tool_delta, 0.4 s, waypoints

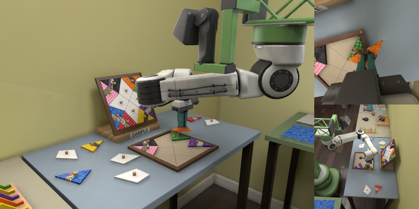R 119 387 1080, 0 100 0, 74 0 67, 9. Base. Camera 1290, 0 26 97, 100 0 0

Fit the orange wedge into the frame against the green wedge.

R532430511501500529491 B500500500
